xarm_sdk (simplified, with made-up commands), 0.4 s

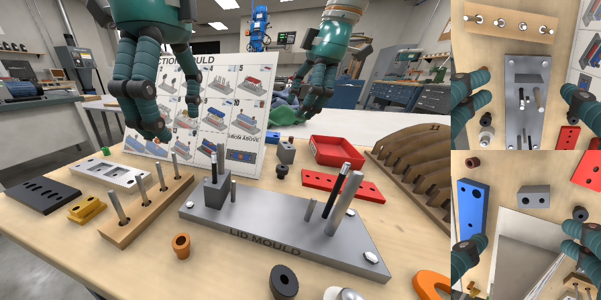R 570 -154 1007, 18 19 -97, -98 -1 -19, 74, tips 0 -47 146, 12 44 147, -12 44 147. L 405 79 1015, 6 -2 -100, 95 -29 6, 69, tips 0 44 145, 12 -43 147, -12 -43 147. Base. Head 2 27. Camera 200 3 1070, 89 3 -45, 4 -100 0
right.set_servo_cartesian([569.8, -154.1, 1006.5, -169.1, 10.5, -87.5])
right.set_gripper_position(497)
right.move_thumb(0.0, -47.2, 145.8)
right.move_index(11.5, 43.5, 146.7)
right.move_middle(-11.5, 43.5, 146.7)
left.set_servo_cartesian([405.3, 78.6, 1014.6, 176.3, -0.1, 72.9])
left.set_gripper_position(468)
left.move_thumb(0.0, 43.7, 145.2)
left.move_index(11.5, -42.8, 146.6)
left.move_middle(-11.5, -42.7, 146.6)
base.move(0.0, 0.0, 0.0)
head.move(2.1, 27.0)

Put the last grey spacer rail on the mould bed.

right.set_servo_cartesian([573.2, -151.9, 945.2, -168.4, 10.7, -87.6])
right.set_gripper_position(480)
right.move_thumb(0.0, -43.8, 144.9)
right.move_index(11.5, 42.5, 146.7)
right.move_middle(-11.5, 42.5, 146.7)
left.set_servo_cartesian([408.9, 176.4, 1014.6, 177.6, 0.0, 72.4])
left.set_gripper_position(473)
left.move_thumb(0.0, 44.5, 145.2)
left.move_middle(-11.5, -42.9, 146.5)
base.move(0.0, 0.1, 0.0)
